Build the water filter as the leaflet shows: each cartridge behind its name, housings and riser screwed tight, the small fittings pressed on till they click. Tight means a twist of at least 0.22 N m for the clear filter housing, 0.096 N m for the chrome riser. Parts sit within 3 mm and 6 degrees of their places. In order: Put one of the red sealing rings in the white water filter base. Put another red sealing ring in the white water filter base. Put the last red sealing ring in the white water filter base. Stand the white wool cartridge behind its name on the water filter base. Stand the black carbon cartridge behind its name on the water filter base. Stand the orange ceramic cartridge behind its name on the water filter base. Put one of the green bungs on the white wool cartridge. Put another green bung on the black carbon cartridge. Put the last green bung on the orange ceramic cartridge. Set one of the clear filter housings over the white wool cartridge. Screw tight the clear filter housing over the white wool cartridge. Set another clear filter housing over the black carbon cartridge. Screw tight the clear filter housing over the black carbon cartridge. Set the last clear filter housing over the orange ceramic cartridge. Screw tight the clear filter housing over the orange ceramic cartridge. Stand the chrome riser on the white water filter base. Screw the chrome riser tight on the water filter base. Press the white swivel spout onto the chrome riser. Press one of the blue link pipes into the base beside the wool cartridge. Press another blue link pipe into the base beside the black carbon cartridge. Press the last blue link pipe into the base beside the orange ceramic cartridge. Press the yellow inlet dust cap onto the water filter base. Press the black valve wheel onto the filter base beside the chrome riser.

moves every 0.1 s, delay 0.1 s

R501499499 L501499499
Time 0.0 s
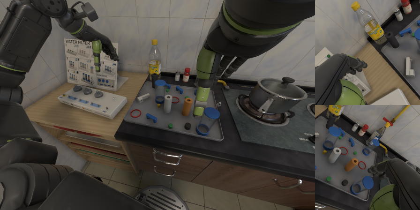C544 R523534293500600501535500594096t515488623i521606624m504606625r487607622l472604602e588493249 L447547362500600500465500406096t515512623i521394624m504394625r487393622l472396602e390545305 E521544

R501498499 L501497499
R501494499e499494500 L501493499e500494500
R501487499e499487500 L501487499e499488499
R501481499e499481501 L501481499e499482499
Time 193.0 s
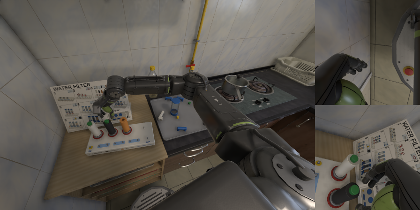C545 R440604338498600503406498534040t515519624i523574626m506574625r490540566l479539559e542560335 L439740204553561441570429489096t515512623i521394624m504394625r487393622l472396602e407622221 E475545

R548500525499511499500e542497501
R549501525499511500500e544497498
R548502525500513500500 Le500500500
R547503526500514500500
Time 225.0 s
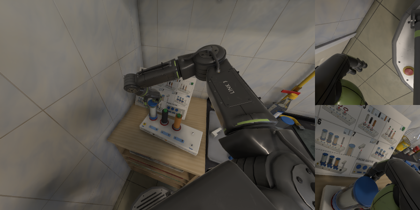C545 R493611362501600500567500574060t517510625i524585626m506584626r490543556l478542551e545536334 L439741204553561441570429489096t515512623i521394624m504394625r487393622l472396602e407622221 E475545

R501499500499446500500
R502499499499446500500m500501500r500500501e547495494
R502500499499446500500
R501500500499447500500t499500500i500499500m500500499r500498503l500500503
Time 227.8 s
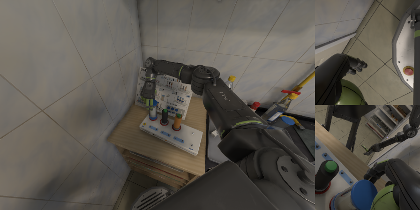C545 R492611362500600499477499403061t515508624i523584626m506584625r490540566l479539560e545555335 L439741204553561441570429489096t515512623i521394624m504394625r487393622l472396602e407622220 E475545

R503497500501503499500t500501500
R505497502501507499500i500496500m500495500
R504498502501514500500i500495500m500495500
R502500500501523500500i500495500m500495500
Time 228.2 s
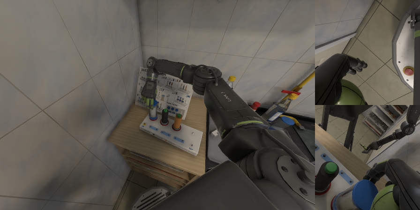C545 R494611363500600500467500406055t515508624i523579626m506577625r490540566l479539560e548555336 L439741204553561441570429489096t515512623i521394624m504394625r487393622l472396602e407622221 E475545

R502500500501533500500i500494500m500495500e535497499
R501500501501541500500i500494500m500501500
R502500502501547500500t501504500i500498499m500498499
R502500502501551500500t501509500i499496499m500495499r500500498l500500498e548492488
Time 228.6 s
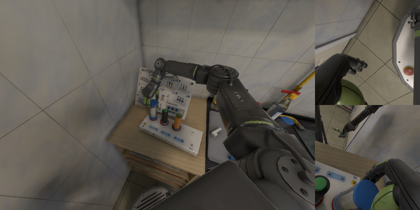C545 R493611363501600500421501438052t515509624i524575626m507577626r490540566l479539560e565555334 L439741204553561441570429489096t515512623i521394624m504394625r487393622l472396602e407622221 E475545

R502500502501552501500t501514499i499493498m499492498r500500497
R503500502502550501500i499492499m499491498r500500497l500500497
R503499502502543501500t500511499r500500497e524479489
R504499502501536500500i499491499r500500497l501500498
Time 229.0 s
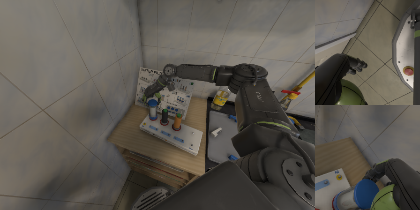C545 R493611363501600500400501497050t516513624i524576625m506578626r490540563l479539557e578551330 L439741205553561441570429489096t515512623i521394624m504394625r487393622l472396602e407622221 E475545

R504499502501534500500r500500497l501501498
R504499501501533500500r500500497l501501498
R504500500501532500500t498510499m500491498l500500498e502494498
R504500500501531499500r500501497l500500498e503507500
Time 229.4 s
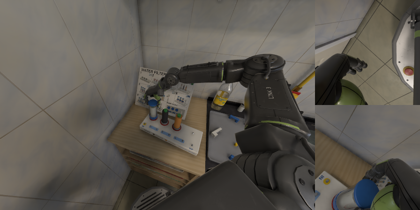C545 R493611363500600499413500550049t516513624i524576626m506578626r490540559l479540554e582542327 L439741205553561441570429489096t515512623i521394624m504394625r487393622l472396602e407622221 E475545

R505500500501534499500e499508502
R505500500501538499500e490502505
R504500500501542499500t499509499r499501499l500501499e482499508
R504500500501547499500e472497511
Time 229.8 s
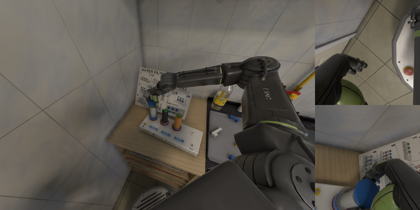C545 R493611363500600499452501588049t515513624i525577626m507578626r490541557l479541552e579544329 L439741204553561441570429489096t515512623i521394624m504394625r487393622l472396602e407622221 E475545

R504499499502551499500e462498513
R504499499502552499500r500501499l500501499e456498512
R504499499501553499500e454499510
R504498498501553499500
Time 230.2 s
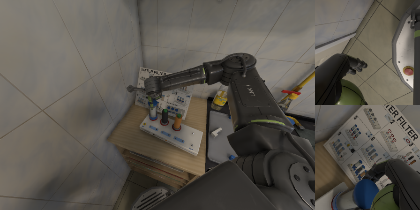C545 R494611364499600499525501597050t516512624i525576626m507577626r490542556l478542551e562543333 L439740204553561441570429489096t515512623i521394624m504394625r487393622l472396602e407622220 E475545

R503498497501553498500
R503498497501552498500e456502502
R503498497501551499500e455489498
R502497497501543499500e463487496
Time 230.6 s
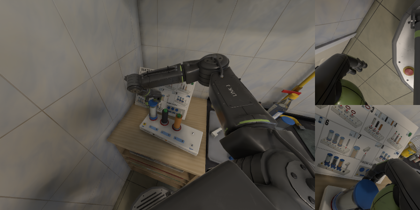C545 R494612363499600500580501560050t516512624i524575626m507577626r490542556l478542551e548545334 L439740204553561441570429489096t515512623i521394624m504394625r487393622l472396602e407622220 E475545

R502497497501532499500t497512499i499493499r500501500e473492496
R502497497501518499500
hold
hold
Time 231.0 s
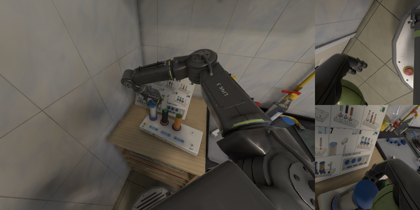C545 R494612363500600500597500524050t516511624i525575626m507576626r490543556l478542551e537541333 L439740204553561441570429489096t515512623i521394624m504394625r487393622l472396602e407622220 E475545

R501499499500500500500
hold
R501498498
hold
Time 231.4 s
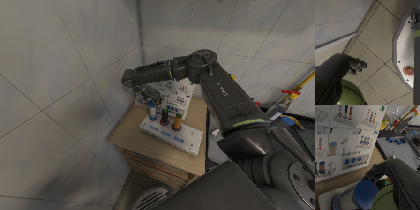C545 R494612363499600500597501524050t515511624i525575626m507576626r490543556l478542551e537541334 L439740204553561441570429489096t515512623i521394624m504394625r487393622l472396602e407622220 E475545

Rt498510499i499494499m500494498
R501498498500495499500t499504500i499498500m500497500
R501497497500489498500t500499500i500501500m500501500
R501497498500478498500t500497500i500503500m500503500
R501497499500466499500t499496500i500504500m500505500
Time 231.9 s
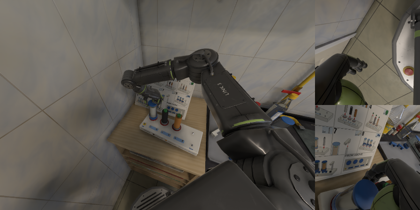C545 R494612363501600500592500540054t516509624i525578626m507578626r490543556l478542551e539540334 L439740204553561441570429489096t515512623i521394624m504394625r487393622l472396602e407622221 E475545

R501498500500456500500t499496500i500508500m500507500r500498503l501498502e527487499
R501499500499450500500t499500500i499506500m500505500r500497504l500499502
R501500500499447499500t500503500i499503499m500502499r500498506l501498505
R501500500499446499500l500499504e544494495
